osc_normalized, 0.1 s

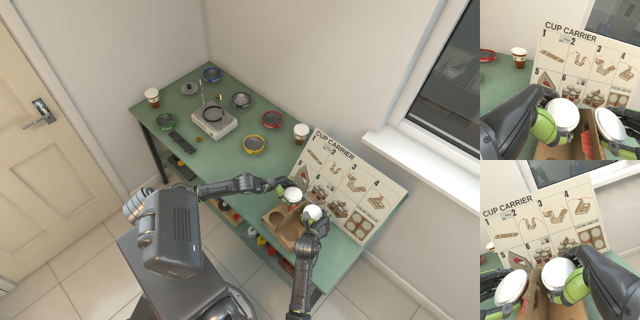R 557 -32 121, 30 72 -63, 91 -42 -4, 61, tips 14 11 124, 20 87 125, 4 87 125, -12 82 122, -28 83 109. L 556 73 120, 29 -71 -64, -91 -41 4, 60, tips 16 -9 124, 21 -84 125, 4 -84 125, -12 -79 121, -27 -81 109. Base. Camera 13 -325 1266, 34 48 -81, 79 -61 -3

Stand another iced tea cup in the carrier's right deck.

[0.007, 0.003, -0.016, 0.000, 0.000, 0.000, 0.05, 0.000, 0.000, 0.000, 0.000, 0.000, 0.000, 0.000, 0.000, 0.000, 0.000, 0.000, 0.000, 0.000, 0.000, 0.000, -0.002, -0.003, -0.011, 0.000, 0.000, 0.000, 0.05, 0.000, 0.000, 0.000, 0.000, 0.000, 0.000, 0.000, 0.000, 0.000, 0.000, 0.000, 0.000, 0.000, 0.000, 0.000, 0.000, 0.000, 0.000]
